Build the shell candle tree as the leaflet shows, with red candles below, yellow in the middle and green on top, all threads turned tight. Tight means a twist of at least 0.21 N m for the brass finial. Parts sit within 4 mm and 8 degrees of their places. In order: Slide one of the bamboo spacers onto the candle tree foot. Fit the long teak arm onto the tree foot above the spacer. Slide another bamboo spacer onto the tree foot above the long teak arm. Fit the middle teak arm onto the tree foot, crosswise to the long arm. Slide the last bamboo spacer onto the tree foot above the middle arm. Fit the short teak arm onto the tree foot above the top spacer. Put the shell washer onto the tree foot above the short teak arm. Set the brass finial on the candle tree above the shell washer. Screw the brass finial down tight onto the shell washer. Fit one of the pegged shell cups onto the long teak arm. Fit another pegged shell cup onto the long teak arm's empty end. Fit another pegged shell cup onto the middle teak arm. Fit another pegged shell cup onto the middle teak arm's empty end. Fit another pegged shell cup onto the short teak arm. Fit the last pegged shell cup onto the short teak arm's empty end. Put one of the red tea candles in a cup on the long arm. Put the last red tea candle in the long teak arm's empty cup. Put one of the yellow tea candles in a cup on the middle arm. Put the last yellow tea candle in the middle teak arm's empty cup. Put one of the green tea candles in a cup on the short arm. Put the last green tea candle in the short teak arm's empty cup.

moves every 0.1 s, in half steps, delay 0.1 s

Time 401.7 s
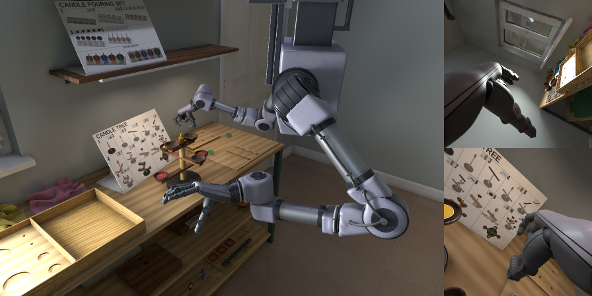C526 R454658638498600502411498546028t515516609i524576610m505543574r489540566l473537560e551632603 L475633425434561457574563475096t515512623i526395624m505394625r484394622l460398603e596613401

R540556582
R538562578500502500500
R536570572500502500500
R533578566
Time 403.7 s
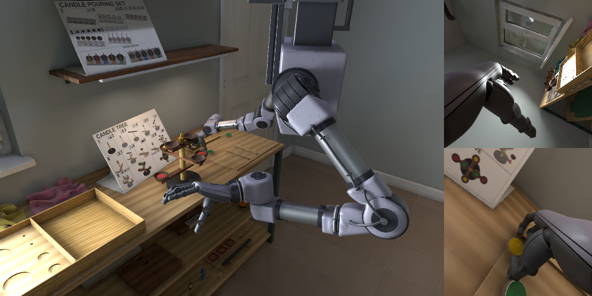C526 R466705664498600501413498549028t515516609i524576610m505543574r489540566l473537560e550631606 L475633425434561456574563475096t515512623i526395624m505394625r484394622l460398603e596613401

hold
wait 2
Rt500504500i500498500
Rt500507500i499495500
hold
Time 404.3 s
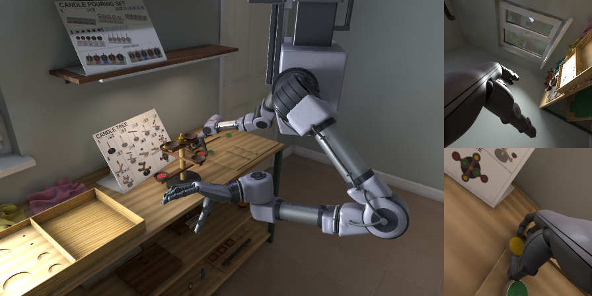C526 R466706664498600501413498549028t515517609i524576610m505543574r489540566l473537560e549631605 L475633425434561456574563475096t515512623i526395624m505394625r484394622l460398603e596613401

Ri499495500
Ri499495500
Rt500499500i500499500
Rt500500499i500498499m500500499l500500499
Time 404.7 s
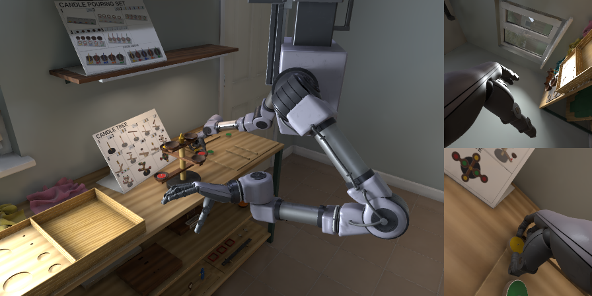C526 R466706664498600501413498549019t515522609i523570610m505543574r489540566l473537560e549631605 L475633425434561456574563475096t515512623i526395624m505394625r484394622l460398603e596613401

Rt501502498i500497498m500500497r500500497l500500497
R500498500
R500488500t501504499i500496499m500500497r500500497
R500474500t500504500m500500497r500500497l500500498
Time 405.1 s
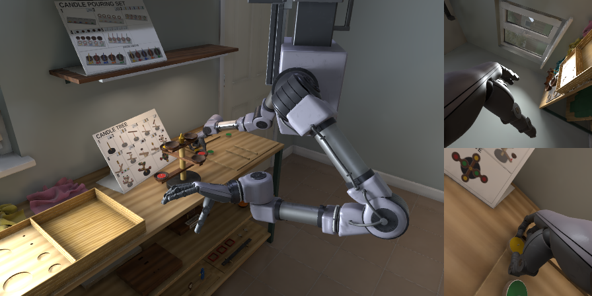C526 R466705664498600501413498549019t516522608i523569609m505543571r489540563l473537557e549631605 L475633424434561456574563475096t515512623i526395624m505394625r484394622l460398603e596613401

R502454498m500500497l500500498
R502434494500498500500i500496499m500500497r500500497l500500498
R501416484500492500500m500500497r500501497l500500498
R501404472500486500500
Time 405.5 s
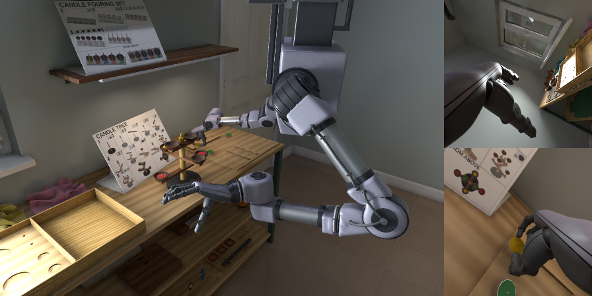C526 R466694662498600502412498548019t515523609i523569610m505543568r489540560l473537555e556630608 L475633424434561456574563475096t515512623i526395624m505394625r484394622l460398603e596613401

R502402460498482500500i500495499m500501498l500501498
R503402450498478500500m500501498r500501499
R505406444498474500500
R505408440498474500500
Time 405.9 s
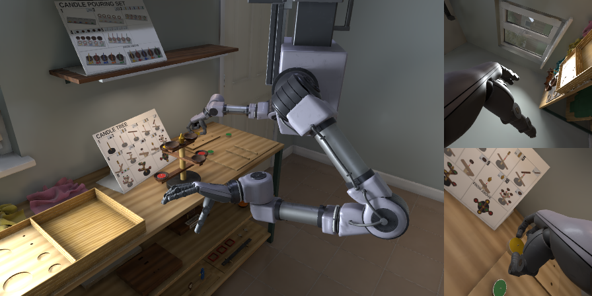C526 R467673653498600502406497535019t515522609i523569610m505544565r488541558l473538553e567624616 L475633425434561456574563475096t515512623i526395624m505394625r484394622l460398603e596613401

R505414436498474500500t501505498r500501500l500501499
R506416430498474498500
R506424426498476498500
R506426420498476500500
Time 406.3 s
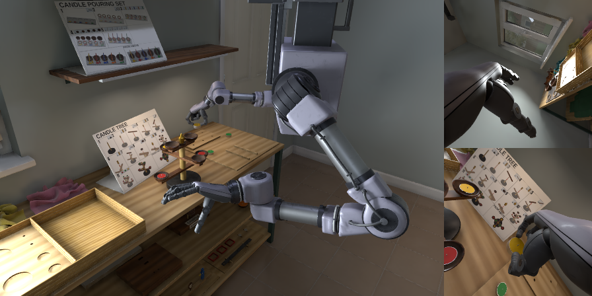C526 R468654639498600502401497517019t515523608i523569610m505544565r488542558l472539552e575614626 L475633425434561456574563475096t515512623i526395624m505394625r484394622l460398603e596613401

R506436414498476500500t500504499
R507442406498474498500
R507454404498474498500
R507464398498474500500
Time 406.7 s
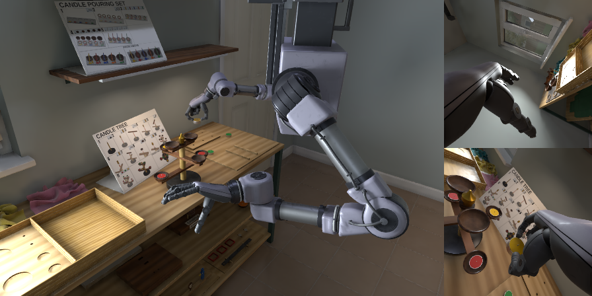C526 R470641620498600501400498499019t515523608i523569610m505544565r488542558l472539552e576607630 L475633425434561456574562475096t515512623i526395624m505394625r484394622l460398603e596613401

R507480396498476500500
R508494389498476500500
R509512393498476500500
R509528397498474498500
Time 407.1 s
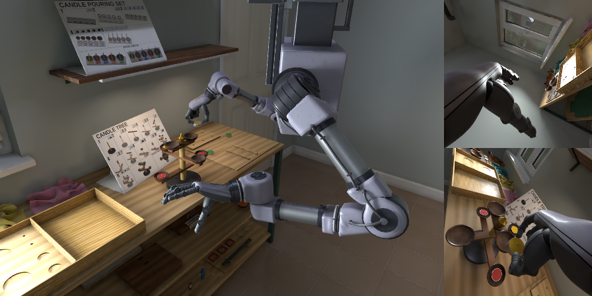C526 R472638597497600500402497481019t515523608i523569610m505544565r488542558l472539552e570625615 L475633425434561456574563475096t515512623i526395624m505394625r484394622l460398603e596613401

R507544404500474498500
R505558408500476498500
R506566422500482498500
R507568438500486500500
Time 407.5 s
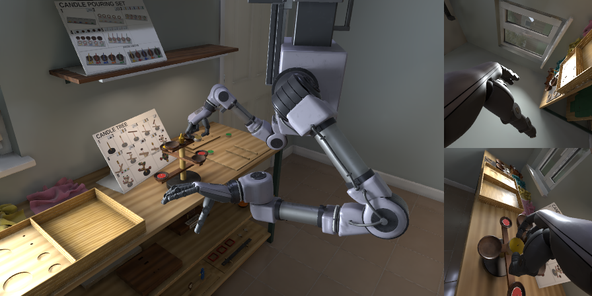C526 R474648577497600499407497464019t515523608i523569610m505544565r488542558l472539552e562644578 L475633424434561456574563475096t515512623i526395624m505394625r484394622l460398603e596613401

R504556462
R501540482
R500520494
hold
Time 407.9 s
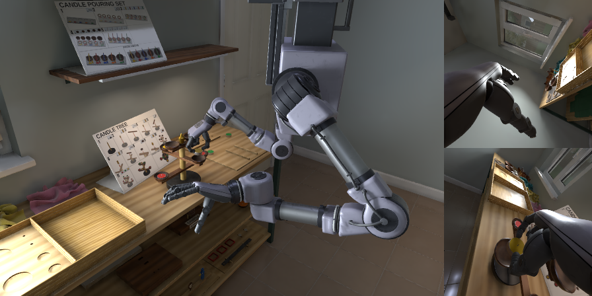C526 R474659570497600499408497460019t515523608i523569610m505544565r488542558l472539552e565646558 L475633424434561456574563475096t515512623i526395624m505394625r484394622l460398603e596613401

hold
R500512500
R500526500
R502532500
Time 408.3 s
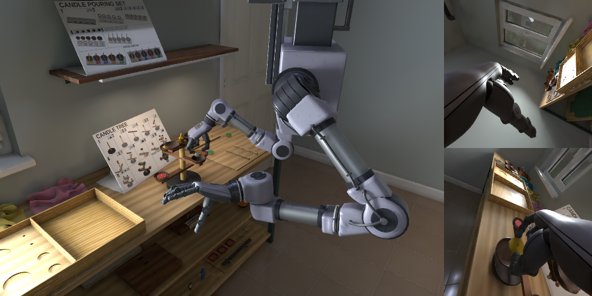C526 R474661569497600499408497460019t515523608i523569610m505544565r488542558l472539552e565646558 L475633425434561456574563475096t515512623i526395624m505394625r484394622l460398603e596613401

R502530500
R500524500
R500518500
hold
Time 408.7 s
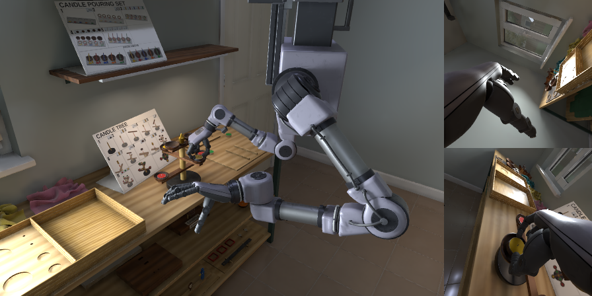C526 R474667569497600499408497460019t515523608i523569610m505544565r488542558l472539552e568646557 L475633424434561456574562475096t515512623i526395624m505394625r484394622l460398603e596613401

hold
R500500500
hold
Rt501503500i500496498
Rt500501500i500499499
Rt500499500i500501500
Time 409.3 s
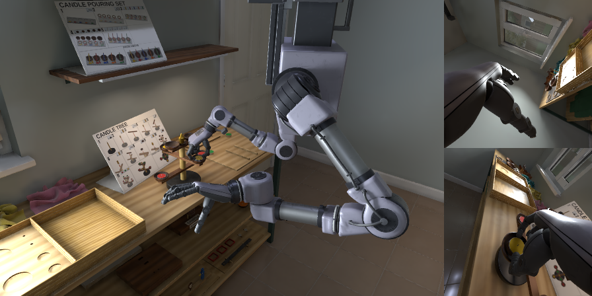C526 R474667569497600499408497460019t515523609i523569610m505544565r488542558l472539552e569646557 L475633425434561456574563475096t515512623i526395624m505394625r484394622l460398603e596613401

hold
Rt500499500i500502501
Rt500498500i500502500
Rt500498500i500502500
Ri500502500
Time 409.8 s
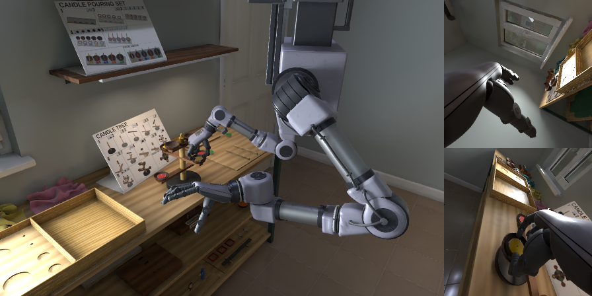C526 R474667569497600499408497460021t515521609i523570610m505544565r488542558l472539552e569646557 L475633425434561456574563475096t515512623i526395624m505394625r484394622l460398603e596613401

Rt500499500
Rt500499500
hold
Rt500499500
hold
Rt500498500i500501500
R500486500t501495500i501506500m500500502r500499502l500499502
R500466502t501494500i501507499m500499505r500499505l500499504
R500444504t500497500i500504499m500499507r500499505l500499505
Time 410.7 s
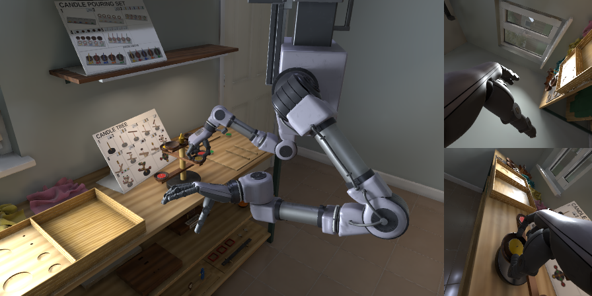C526 R475666569497600499408497460026t515518608i523573610m505544565r488542558l473539552e568646557 L475633424434561456574562475096t515512623i526395624m505394625r484394622l460398603e596613401

R498428506t500501500m500500506r500499505l500499505
R491418520500506498500i500499500m500500504r500499504
R482414539500514498500m500500503l500500502
R475428563500520500500l500500501
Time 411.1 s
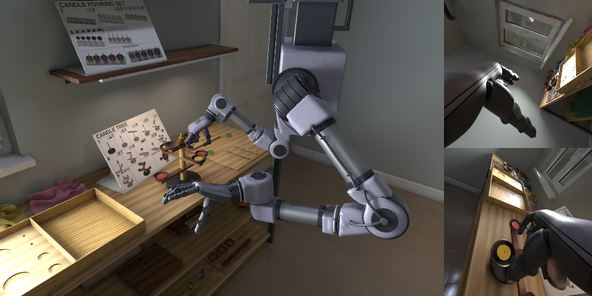C526 R474652572497600499408497462029t515516608i524577609m505544572r489541564l473538558e561646562 L475633424434561456574563475096t515512623i526395624m505394625r484394622l460398603e596613401

R472448582500522500500l500500501
R473472596500524500500
R477492603500524500500
R485508603500524500500
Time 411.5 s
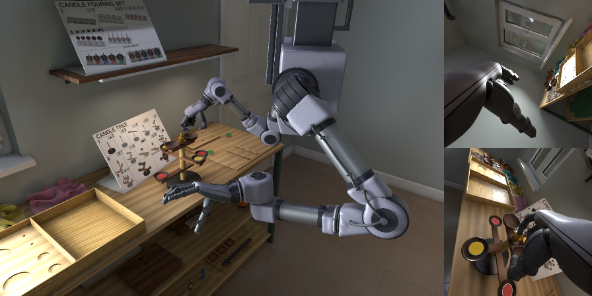C526 R468640588498600500403498477029t516516608i524577609m505543574r489540566l473538559e557640588 L475633425434561457574563475096t515512623i526395624m505394625r484394622l460398603e596613401

R491520603500524500500
R497530600500524502500
R503538600500524502500
R511546596500524502500
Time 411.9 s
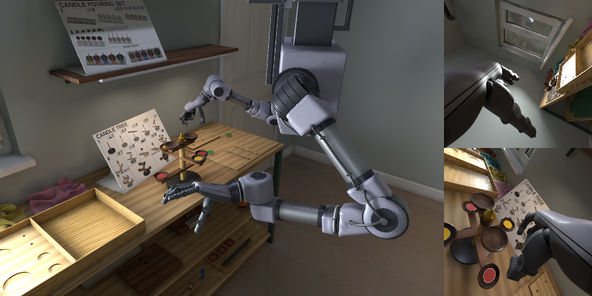C526 R466643610498600500400498495028t516516608i524577609m505543574r489540566l473538559e566627613 L475633425434561457574563475096t515512623i526395624m505394625r484394622l460398603e596613401

R517550595500524502500
R523554591500524502500
R527558589500526500500
R530562585502526500500
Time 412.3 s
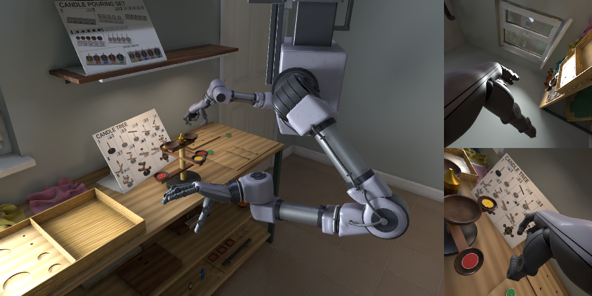C526 R469653630498600500401498512028t516516608i524577609m505543574r489540566l473538559e575615625 L475633425434561457574563475096t515512623i526395624m505394625r484394622l460398603e596613401

R534564578502524502500
R538568574502524500500
R542572572502524500500
R539574564500524500500
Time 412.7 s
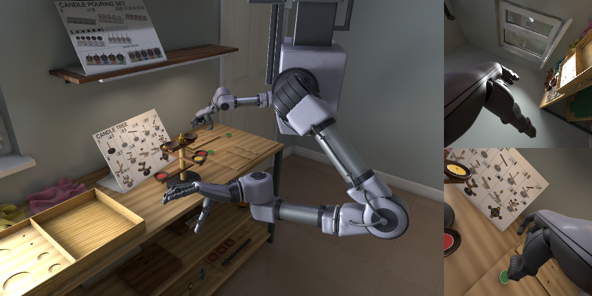C526 R476667648498600501405498531028t516516608i524577609m505543574r489540566l473538559e581612626 L475633425434561457574562475096t515512623i526395624m505394625r484394622l460398603e596613401

R541580560500524500500
R536578546502518500500
R528574531502512500500
R517558517
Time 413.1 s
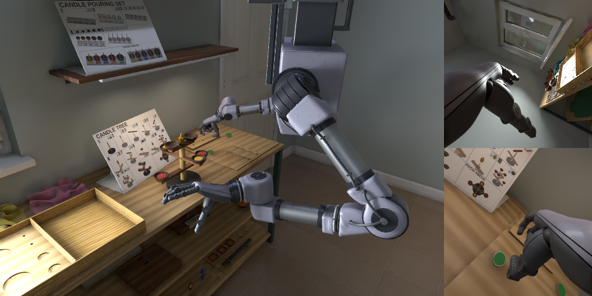C526 R484683661498600501411498546028t516516608i524577609m505543574r489540566l473538559e582616622 L475633425434561456574562475096t515512623i526395624m505394625r484394622l460398603e596613401

R506538508
R502520504
hold
hold
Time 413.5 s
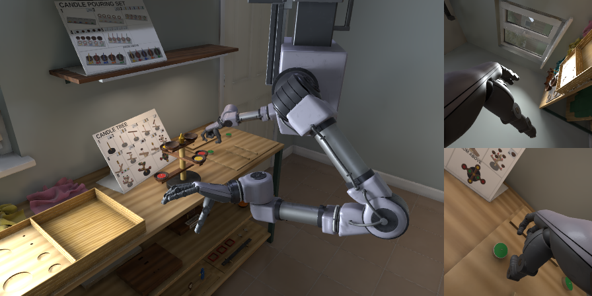C526 R487692664498600501412498548028t516516608i524577609m505543574r489540566l473538559e580621618 L475633425434561456574563475096t515512623i526395624m505394625r484394622l460398603e596613401

R498516492
R493534486500502502500
R491548484
R493552490
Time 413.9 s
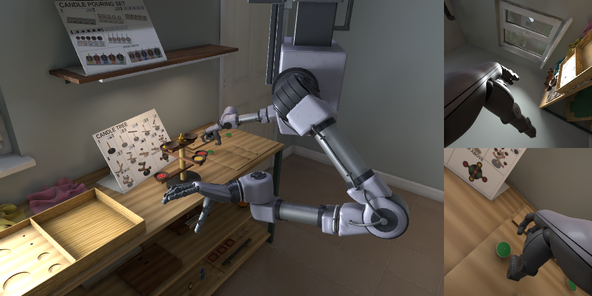C526 R486695662498600501413498548028t516516608i524577609m505543574r489540566l473538559e578624615 L475633425434561456574562475096t515512623i526395624m505394625r484394622l460398603e596613401

R496546496
R498534498
R500518500
hold
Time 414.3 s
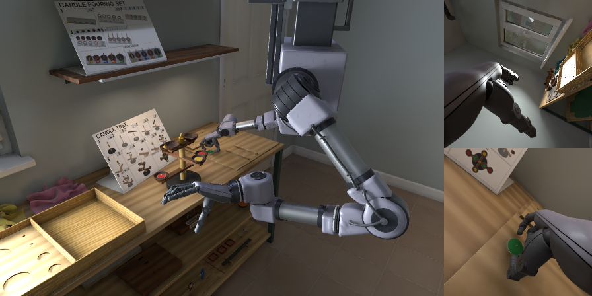C526 R485705661497600501413497549028t516516608i524577609m505543574r489540566l473538559e573629609 L475633424434561456574563475096t515512623i526395624m505394625r484394622l460398603e596613401

R500500500
hold
Rt500503500i500498500
Rt500507500i500495500
hold
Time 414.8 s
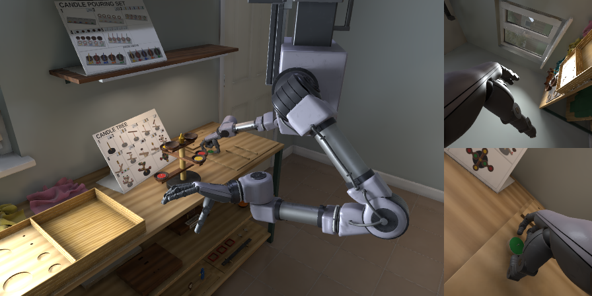C526 R485706661498600501413497549028t516517608i524576609m505543574r489540566l473538559e573630609 L475633424434561456574563475096t515512623i526395624m505394625r484394622l460398603e596613401

Ri500495500
Ri500495500
Rt500501500i500495500
Rt500498500i500499500
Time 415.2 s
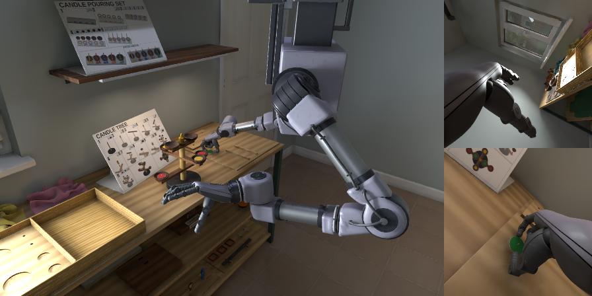C526 R485706661497600501413497549019t515523608i523570610m505543574r489540566l473538559e573630609 L475633425434561456574563475096t515512623i526395624m505394625r484394622l460398603e596613401

Rt500502499i500498499m500500497r500500498l500500498
R502500500r500500497
R500490500t501504499i500496499m500500497l500500497
R500474500i500495499m500500497r500500497
R498454496i500496499m500500497r500500497l500500498
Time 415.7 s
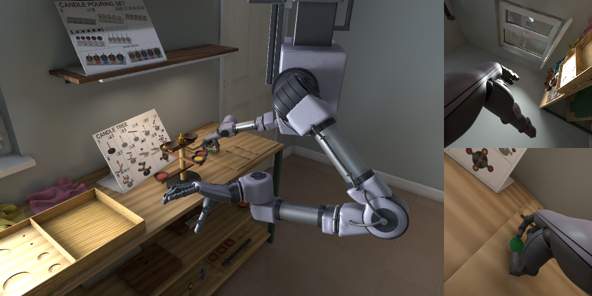C526 R485705661498600501413497549019t515523608i523569609m505543571r489540563l473538557e573629609 L475633424434561456574563475096t515512623i526395624m505394625r484394622l460398603e596613401

R497438490t500502500i500497499m500500497l500500498
R493422476r500501498l500501498
R488412463
R484410453t501503499i500496499r500501500
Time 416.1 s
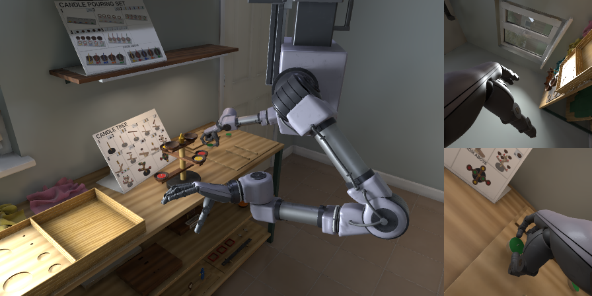C526 R484692658497600502413497549019t515522609i523569610m505543568r489541560l473538555e580624614 L475633425434561456574563475096t515512623i526395624m505394625r484394622l460398603e596613401

R481410447500498500500t501504499
R481414443m500501499r500500499
R481416439t501505498i500495498m500501498l500501499
R479418435r500501498
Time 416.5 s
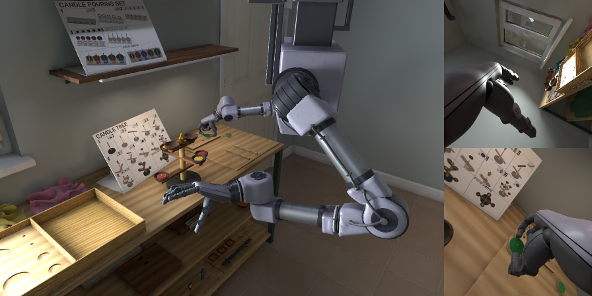C526 R481673647497600502412496548019t515522609i523569610m505544567r488542560l473539554e584618620 L475633425434561456574563475096t515512623i526395624m505394625r484394622l460398603e596613401

R476420431m500500498l500501499
R474424427498498498500t500505499l500500499
R474430423
R472434419
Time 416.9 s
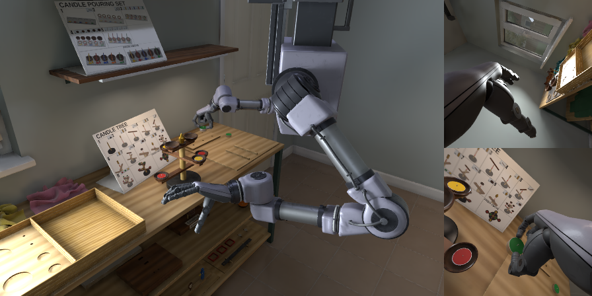C526 R476656633497600502412497548019t515522608i523569610m505544565r488542558l472540553e581620619 L475633425434561456574563475096t515512623i526395624m505394625r484394622l460398603e596613401

R472440413500498500500
R469450411
R469460407
R467478408
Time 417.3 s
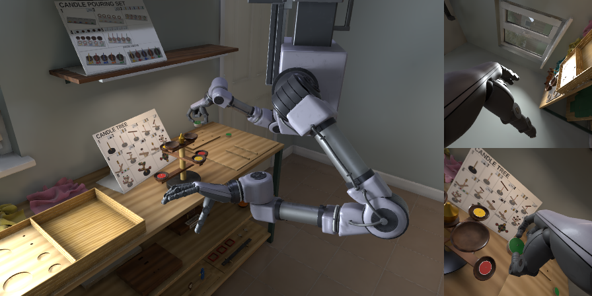C526 R470643615497600502412496547019t515523609i523568610m505544565r488542558l472539552e564637598 L475633425434561456574563475096t515512623i526395624m505394625r484394622l460398603e596613401

R470498413500498498500
R481516439
R490522468t502504499
R497516490t502503499i500497499m500500501l500500501
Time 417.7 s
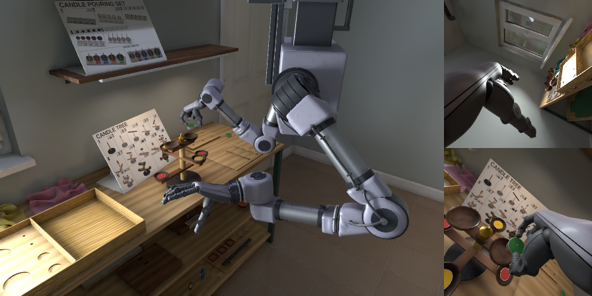C526 R465641598497600502412497547019t515523609i523568610m505544565r488542558l472539552e548644566 L474633424434561456574563475096t515512623i526395624m505394625r484394622l460398603e596613401

Rm500500502r500499501
R498502500r500499502l500500502
Rt500503499m500500502
R500502500
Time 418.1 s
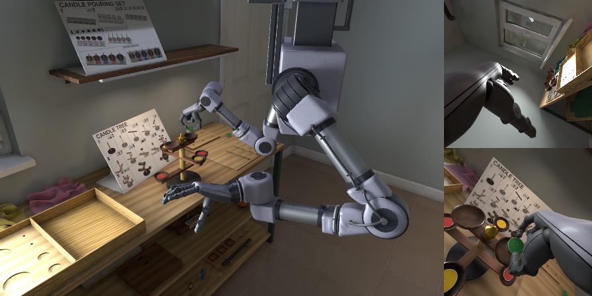C526 R464643597498600502412497547019t516522609i523569610m505544566r488542559l472539553e548644563 L475633424434561456574563475096t515512623i526395624m505394625r484394622l460398603e596613401

R498512500
R498526500
R498534500
R498534500
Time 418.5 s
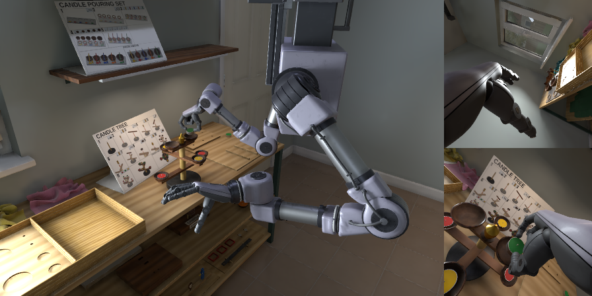C526 R464646597498600502412497547019t515522609i523569610m505544568r488542560l472539554e549644563 L475633425434561456574563475096t515512623i526395624m505394625r484394622l460398603e596613401

R498526500
R500518500
R500510500
R500504500
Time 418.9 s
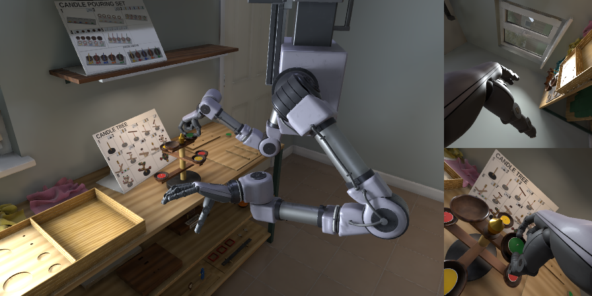C526 R464652597498600502412497546019t515522609i523569610m505544568r488542560l472539554e552645562 L475633425434561456574563475096t515512623i526395624m505394625r484394622l460398603e596613401

hold
hold
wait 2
Rt501502499i500498499
Rt500501500i500499500
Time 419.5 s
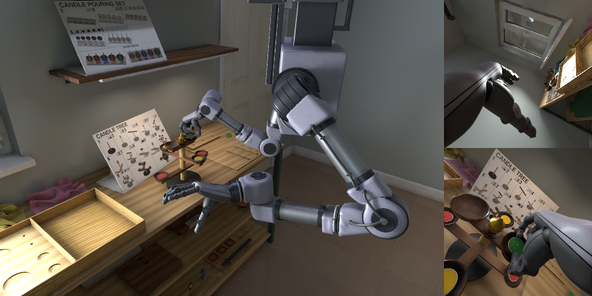C526 R464652597498600502412497547019t515523609i523569610m505544568r488542560l472539554e553645562 L475633425434561456574563475096t515512623i526395624m505394625r484394622l460398603e596613401

Rt500499500i500501500
hold
Rt500498500i500502500
Rt500498500
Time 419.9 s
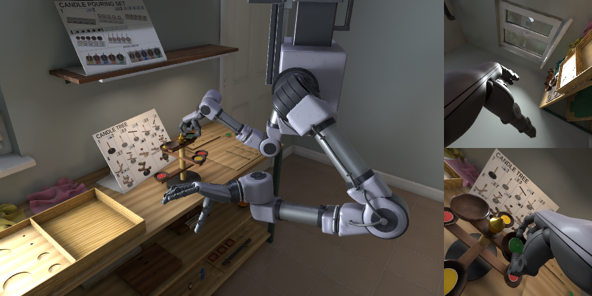C526 R464652597498600502412497547019t515522608i523569610m505544568r488542560l472539554e553645562 L475633425434561456574563475096t515512623i526395624m505394625r484394622l460398603e596613401

Rt500497500i500503500
Rt500497501
hold
Ri500503501
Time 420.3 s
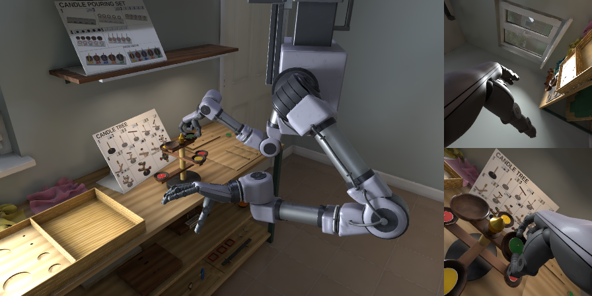C526 R464652597498600502412497547021t515520608i523570609m505544568r488542560l473539554e553645562 L475633425434561456574563475096t515512623i526395624m505394625r484394622l460398603e596613401

Rt500498501
Ri501504501
hold
R500496500t500495501i501507502
R500476500t500492500i501511501m500500502r500499502l500499502
R500460506i501508500m500499504r500499504l500499503
R507460528t500499499i500501499m500499505r500499505l500499504
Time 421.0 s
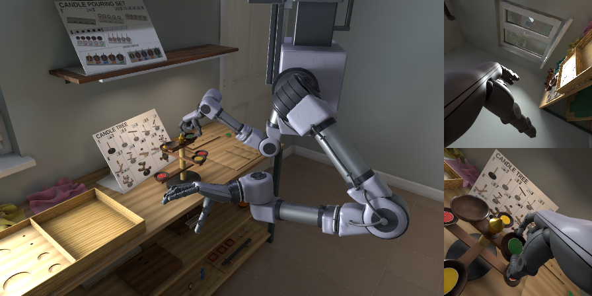C526 R464650597498600502412497547029t515516609i524576611m505544568r488541560l473539555e552645562 L475633424434561456574562475096t515512623i526395624m505394625r484394622l460398603e596613401

R513476553t500502500m500500504l500499503
R520504581i500497500m500500503r500500502
R523530599r500500501
R525544603r500500501
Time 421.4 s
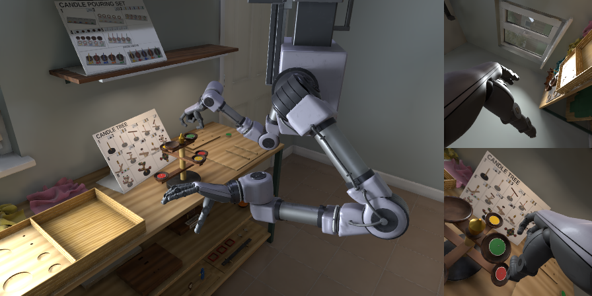C526 R466646607498600502412497547030t515516608i524577610m505544573r489540565l473538559e555642581 L474633424434561457574563475096t515512623i526395624m505394625r484394622l460398603e596613401

R525550601
R523552599498502502500
R521554599
R521554599
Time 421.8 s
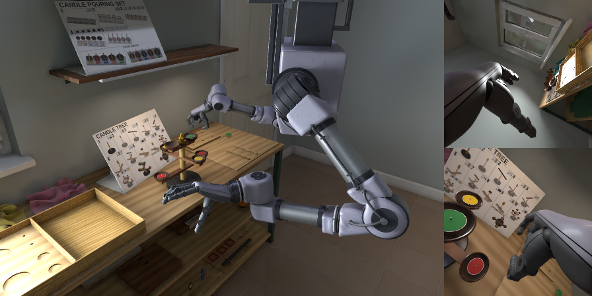C526 R471656629498600502412498547029t515516608i524576610m505543574r489540566l473538559e573628611 L475633425434561457574562475096t515512623i526395624m505394625r484394622l460398603e596613400

R523556599
R523558599
R523558599500502500500
R523558597
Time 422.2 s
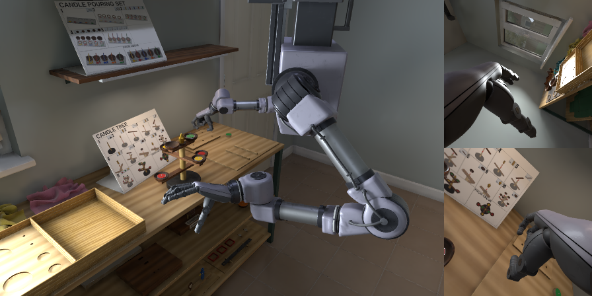C526 R476667650498600501412498547029t515516608i524576610m505543574r489540566l473538559e579616623 L475633425434561457574562475096t515512623i526395624m505394625r484394622l460398603e596613401

R521558595
R521560597
R521560597
R521558591502502502500
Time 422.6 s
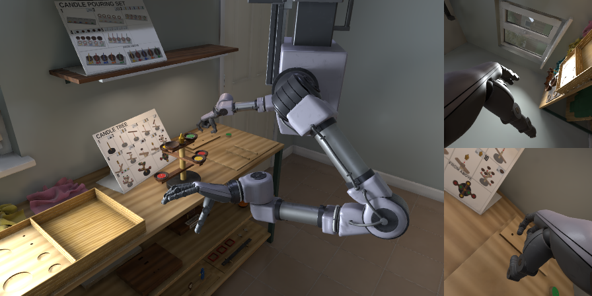C526 R481680671499600500412499548029t515516608i524576610m505543574r489540566l473538559e575615624 L475633425434561456574563475096t515512623i526395624m505394625r484394622l460398603e596613401

R520554583
R515544563
R508530542
R505516520
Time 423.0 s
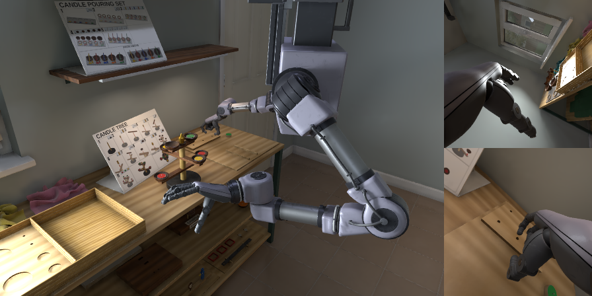C526 R485690688498600500413498548029t515516608i524576610m505543574r489540566l473538559e564617624 L475633425434561456574563475096t515512623i526395624m505394625r484394622l460398603e596613401

hold
R500502500
hold
hold
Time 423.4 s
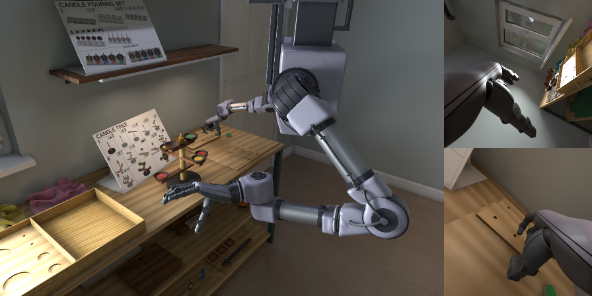C526 R485692691498600501413497549029t515516608i524576610m505543574r489540566l473538559e560617623 L475633424434561456574562475096t515512623i526395624m505394625r484394622l460398603e596613401

B499499500
B495491500
B488479500
B480466500
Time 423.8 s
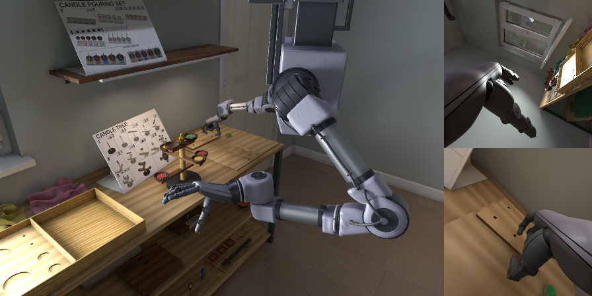C526 R486692691498600501413497549029t515516608i524576610m505543574r489540566l473538559e561617624 L475632425434561456574563475096t515512623i526395624m505394625r484394622l460398603e597613402

B475456500
B471450500
B470449500
B471451500
